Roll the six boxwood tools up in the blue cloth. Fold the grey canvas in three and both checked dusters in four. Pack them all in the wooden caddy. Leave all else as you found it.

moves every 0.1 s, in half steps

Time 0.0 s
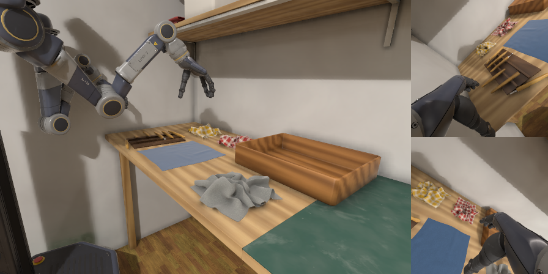C515 R493518464500600500589500546096t515488623i521606624m504606625r487607622l472604602e420522437 L388539523500600500411500454096t515512623i521394624m504394625r487393622l472396602e344550476

R499498497 L499498497
hold
Li501500500r500511501l500502501
L498500499i502500500m501500500r500542494l502524507
Lm502500500r502564467l506554496
Li502500500r503552448l507562468
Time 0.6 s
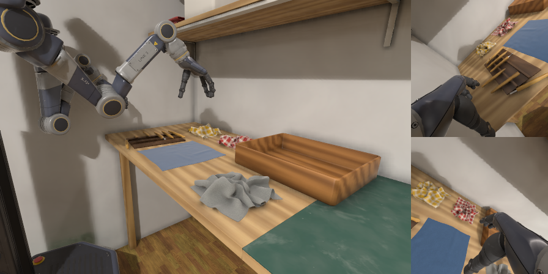C515 R493518464500600500589500546096t515488623i521606624m504606625r487607622l472604602e420522437 L388539523500600500411500454096t515512623i523395624m505394625r488436614l474422609e344550476

Lr502525456l504538454
Ll502512462
Lr500500495l500500484
Rt500501500i500499500m500499500r500499500 Lt500499500i500501500m500501500r500499495l501500494
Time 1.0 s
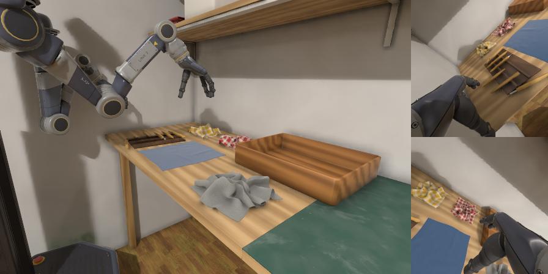C515 R493518464500600500589500546096t515488623i521606624m504606625r487607622l472604602e420522437 L388539523500600500411500454096t515512623i524395624m506394625r490461571l478461563e344550476

R496502489t500509501i500491501m500491500r500491500l500493504 L503500495t500491501i500512501m500509500
R493506472500498500500t500511501i500487501m500488500r500488500l500491505 L506504487t500489501i500515501m500512500
R491510458t500515501i500486501m500488500r500488500l501491504 L510506480t500485501i500513500m500512500
R491512451500498500500t500513500i500488500m500488500r500488500l501490504 L513506477500502500500t500487500i500512500m500512500
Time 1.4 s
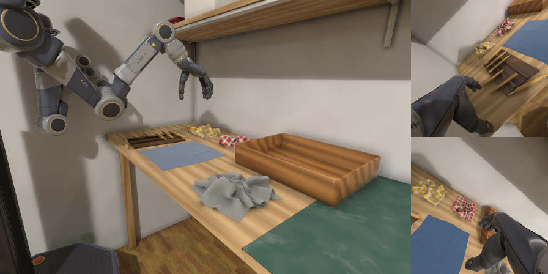C515 R492519459500600500588500547080t515499624i521593626m504595625r488595622l472596607e420524435 L390540521500600500411500454079t515501624i524409625m506405625r490460567l479461559e342550474

R490512446500498500500t500513500i500489500m500488500r500488500l500492503 L514506476t500487500i500512500m500512500
R490514442500496500500t500513500i500489500m500488500r500488500l500490502 L516508477t500486500i500513500m500512500
R489516437t500506500i500495500m500489500r500489500l500488500 L517508475501502498500t500487500i500512500m500512500
R488516434500496500500t500503500i500495500m500495500r500495500l500494500 L518508473t500489500i500511500m500512500
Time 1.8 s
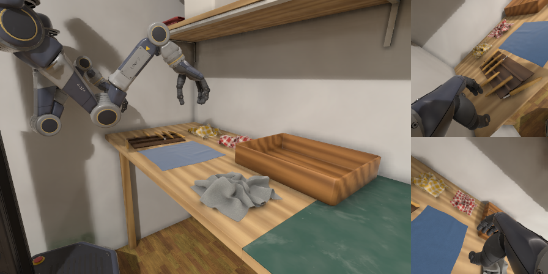C515 R490523447500600500587500549051t515514624i521580626m504581625r488581622l473583610e419529430 L393542516500600500411500455047t515484624i524424625m506420625r490460567l479461559e338550471

R489516432t500502500i500496500m500496500r500496500l500497499 L518510471t500491500i500505500m500512500
R487518431500496500500t500503500i500497500l500499500 L519512469500502500500t500498500i500504500m500505500
R485518430t500506499i500497499m500497499 L519512469t500498500m500504500
R485520430499496502500t500502500i500499500m500499500 L519514469500502500500
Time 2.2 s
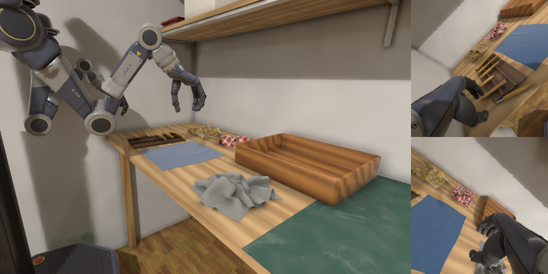C515 R487527432501600500586500551044t515517624i521576625m504577625r488577622l472579609e419534424 L398544509500600500410500456032t515478624i524431625m506430625r490460567l479461559e332549468

R487520431 L520514472t501491498i499505499m500505498r500500498l500500499
R486522433500496500500i500501500e497514479 L520514472500502500500t500497500i500502500m500501500r500500499l500500501
R484524437500496500500 L518514473t500492498i500504499m500504499r500500498l500500499
R483524438500496500500 L515516474500502500500t499502501i500498501m501498501r500500501l500500501
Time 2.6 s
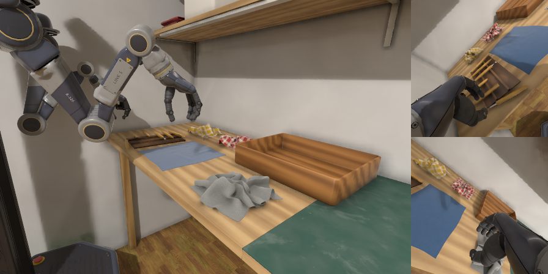C515 R484532417500600500584500554044t515518624i521576625m504576625r488577622l472579609e418538419 L403548503499600500410499457024t515472624i524434625m506433625r490460565l479461559e328548468

R484524441 L517520475
R484528446500498500500 L516522477501502498500t500504501
R482536447499496502500 L514528476501504498500i500499500m500499500
R480542446500496500500 L516536477
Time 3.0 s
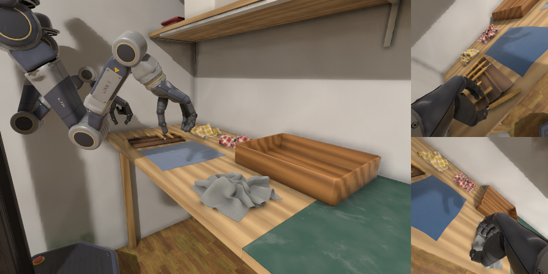C515 R481537407500600500583500556044t515518624i521576625m504576625r488577622l472579609e415542412 L406552499500600500409500459027t515474624i523432626m507431625r490460566l478461560e323546467

R479546447500496500500 L515542478498502499500
R480548450 L513544477498504499500
R483544456500498500500 L511538481
R485534466500498500500 L510530485
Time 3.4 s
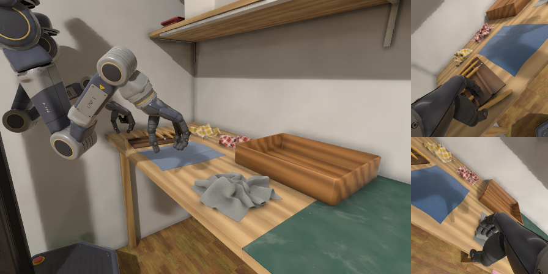C515 R477549394500600500581500558044t515518624i521576625m504576625r488577622l472579609e407547404 L410562493500600500408499461028t515474624i523432626m507431625r490460566l478461560e318545466

R490520480 L506520492
R495508491
hold
hold
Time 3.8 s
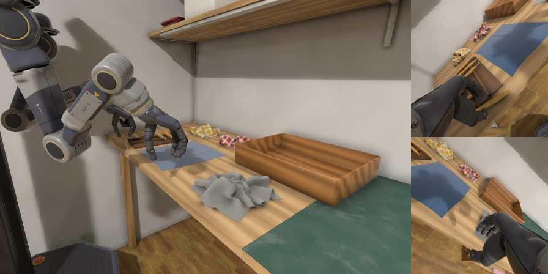C515 R476552392500600500581500559044t515518624i521576625m504576625r488577622l472579609e405548401 L411565492500600500408500461028t515474624i523432626m507431625r490460566l478461560e317544466

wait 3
R497498501 L496498498
hold
hold
L499502502
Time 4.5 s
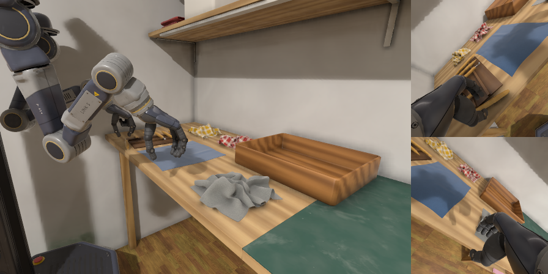C515 R476552392500600500581500559044t515518624i521576625m504576625r488577622l472579609e405548401 L410565492500600500408500461028t515474624i523432626m507431625r490460566l478461560e317544466

R498498499 L499510506500502500500
L499518511
L500524513
L501526512
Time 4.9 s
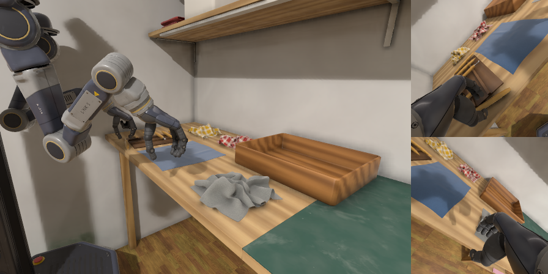C515 R476551392500600500581500559044t515518624i521576625m504576625r488577622l472579609e405548401 L411569494500600500408500462028t515474624i523432626m507431625r490460566l478461560e316544465

L499522506
L497518501503500499500
L498514499
L498510499
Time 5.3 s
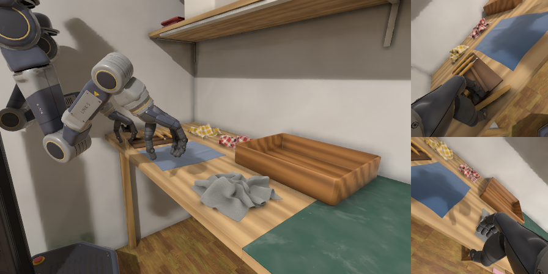C515 R476551392500600500581500559044t515518624i521576625m504576625r488577622l472579609e405548401 L411573495500600500408500462028t515474624i523432626m507431625r490460566l478461560e315543464

L495504497
L491502496
L489500495
L489500495
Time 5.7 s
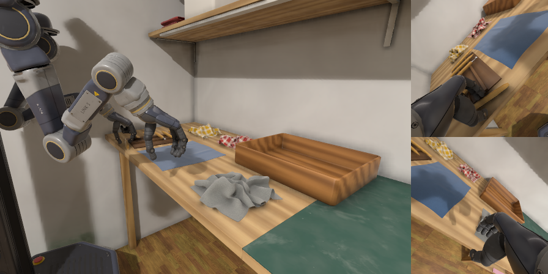C515 R476551392500600500581500559044t515518624i521576625m504576625r488577622l472579609e405548401 L410574494500600501408500462028t515474624i523432626m507431625r490460566l478461560e313542463

L493502497
L495504497
L496506498
L496506498
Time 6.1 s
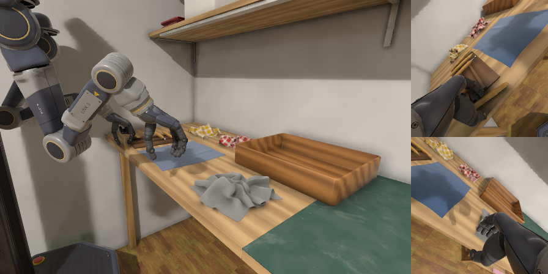C515 R476552392500600500581500558044t515518624i521576625m504576625r488577622l472579609e405548401 L409574494500600501408500462028t515474624i523432626m507431625r490460566l478461560e312541463

hold
hold
hold
Lt500495500i500506500m500504501
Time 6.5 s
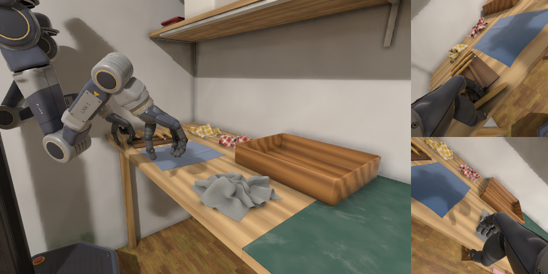C515 R476551392500600500581500559044t515518624i521576625m504576625r488577622l472579609e405548401 L409575494500600501408501462028t515474624i523432626m506432625r490460566l478461560e311541463

hold
Li500506499m500504500
Lt500496500i500506500m500506500
Lt500496500i500506500
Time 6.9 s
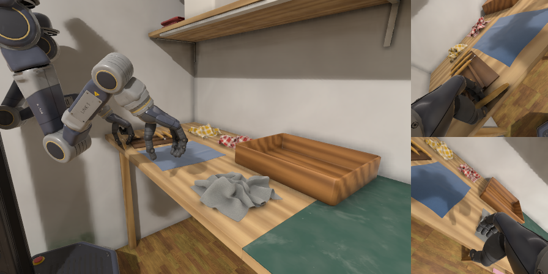C515 R476552392500600500581500559044t515518624i521576625m504576625r488577622l472579609e405548401 L408575494500600501408500462016t515469624i523439625m506437625r490460566l478461560e311541463

Lt500496500m500505500
Lt500496500m500504500
Lt500497499i500503499m500502499r500500499
Lt501492497i499505498m500503498r500499498l501500498
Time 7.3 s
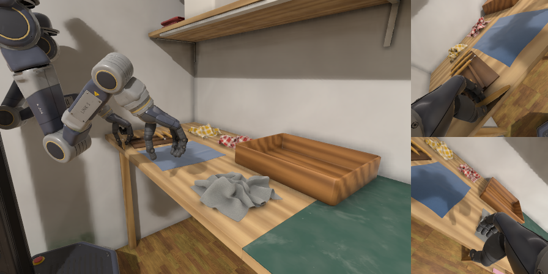C515 R476551392500600500581500559044t515518624i521576625m504576625r488577622l472579609e405548401 L408575494500600501408500462010t515467625i524442626m507442626r490460566l478461560e311541463

Lt501487495i499508497m499505497r500500497
Lr500500497l501500497
Lt502487496m499506498r500500497
Lr500500497l501500497
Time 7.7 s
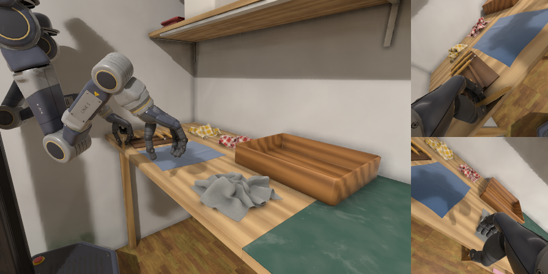C515 R476551392500600500581500559044t515518624i521576625m504576625r488577622l472579609e405548401 L408575494500600501408500462008t515466624i524443625m506442625r490460563l479461557e311541463

Lr500500497
Lr500500497l500499498
L498490499r500500497l500500498
L501472498
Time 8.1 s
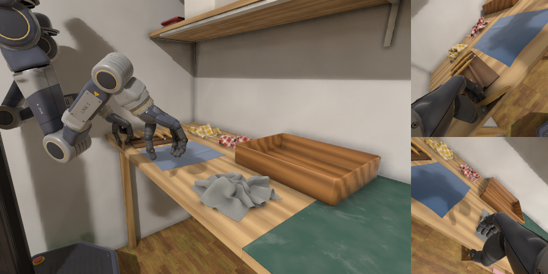C515 R476552392500600500581500559044t515518624i521576625m504576625r488577622l472579609e405548401 L408574494500600501408500462008t515466624i524443625m506443625r490460560l479460554e311541463

L504460495500498500500i498508497r500499498l500499498
L508460493500496500500
L520464485500494500500
L539472475500494500500r500499499l500499499
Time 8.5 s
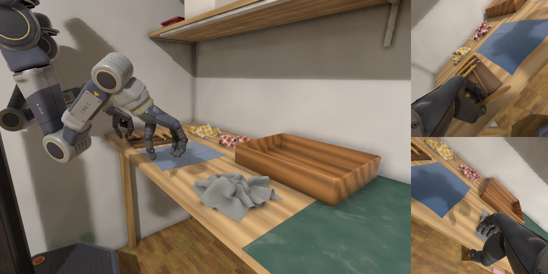C515 R476551392500600500581500559044t515518624i521576625m504576625r488577622l472579609e405548401 L411566492500600501409500459008t515466624i524443625m506443625r490459558l479459552e317544466

L560478464500492500500
L575480456500490500500
L586484451498488499500r499499499l500499499
L592486449498488499500
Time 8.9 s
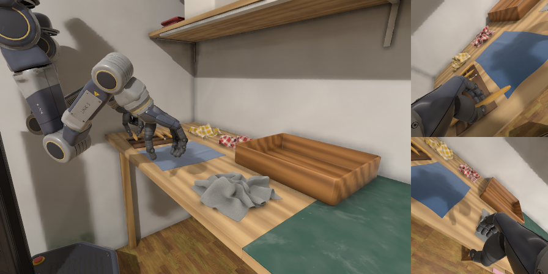C515 R476551392500600500581500558044t515518624i521576625m504576625r488577622l472579609e405548401 L425562484500600501411500454008t515466624i524443625m506443625r490459557l478459551e337550478

L589490454500490500500
L581494462500492500500
L576502468498494499500
L574508471498494499500
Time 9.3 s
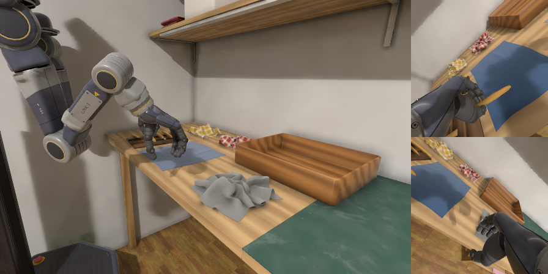C515 R476552392500600500581500558044t515518624i521576625m504576625r488577622l472579609e405548401 L444561475500600501415500447008t515466624i524443625m506443625r490458556l478458551e360549485

L575514474500494500500
L576520477501496498500
L572522480499496497500
L564522482498496499500
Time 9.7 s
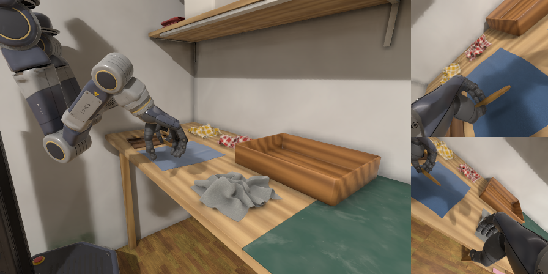C515 R476552392500600500581500558044t515518624i521576625m504576625r488577622l472579609e405548401 L461565469499600501417500444008t515466624i524443625m506443625r490458556l478458551e375544485

L554520484
L544516488499498497500
L528510493
L510502498
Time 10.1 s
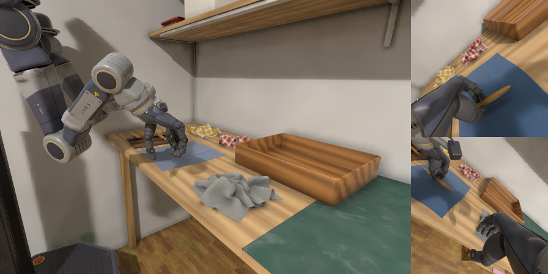C515 R476552392500600500581500558044t515518624i521576625m504576625r488577622l472579609e405548401 L473569466500600500419500442008t515466624i524443625m506443625r490458556l478458551e383540484

hold
hold
hold
L497500501
hold
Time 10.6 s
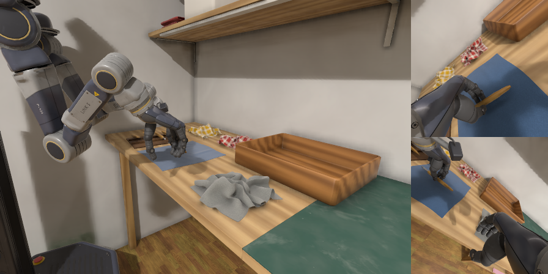C515 R476552392500600500581500558044t515518624i521576625m504576625r488577622l472579609e405548401 L474569466500600500419500442008t515466624i524443625m506443625r490458556l478458551e383540484

L496500503
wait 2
L498498499
L498500499
L498504499
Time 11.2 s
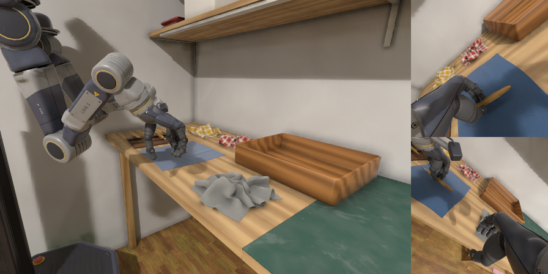C515 R476552392500600500581500559044t515518624i521576625m504576625r488577622l472579609e405548401 L474570466500600500419500442008t515466624i524443625m506443625r490458556l478458551e383540484

L497510501
L499516502
L499518502
L499514502
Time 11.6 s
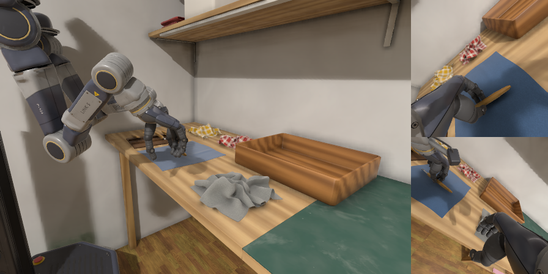C515 R476552392500600500581500559044t515518624i521576625m504576625r488577622l472579609e405548401 L474573466500600500419500442008t515466624i524443625m506443625r490458556l478458551e382540484

L497510501
L498504499
hold
hold
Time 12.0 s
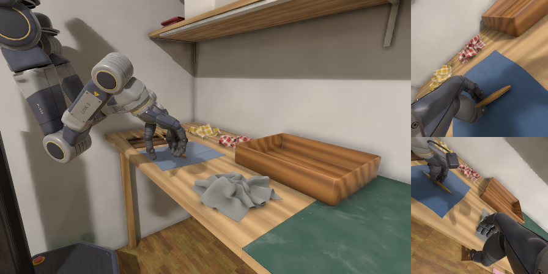C515 R476552392500600500581500559044t515518624i521576625m504576625r488577622l472579609e405548401 L474575466500600500419500442008t515466624i524443625m506443625r490458556l478458551e382540484

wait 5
Lt501493498i499504499m500503499
Lt500499500i500501500m500501500
Lt500502500i500498500m500498500
Lt500503500i500497500m500497500
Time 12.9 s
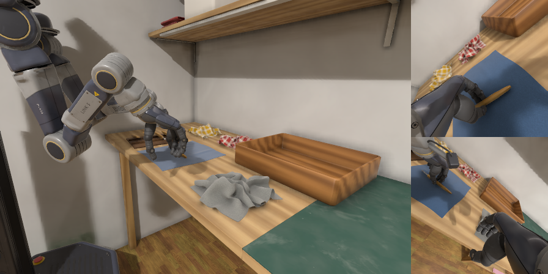C515 R476552392500600500581500559044t515518624i521576625m504576625r488577622l472579609e405548401 L474575466500600500419500442010t515467624i524443626m506442625r490458556l478458551e382540484

Lt500503500i500496500m500496500
Lt500506500i500492500m500492500r500501502l500501501
Lt500504500i500493500r501503503l501503503
Lt500503500r500501506l500501504
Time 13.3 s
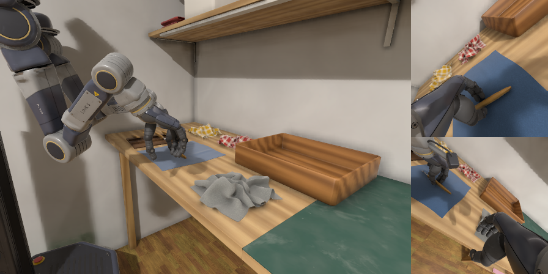C515 R476552392500600500581500559044t515518624i521576625m504576625r488577622l472579609e405548401 L474574466500600500419500442023t515473624i524435625m506435625r490459558l478459552e382540484

Lr500501504l501502504
Li500499500r500500503l501501506
Lr500500502l501501504
Lr500500502
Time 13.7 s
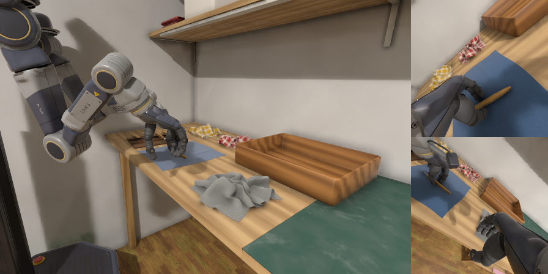C515 R476552392500600500581500559044t515518624i521576625m504576625r488577622l472579609e405548401 L474575466500600500419500442025t515473624i524433626m506433625r490460562l479461557e382540484

Lr500500502l500500501
Lr500500502l500500501
Lr500500502
L497490501
L496472503
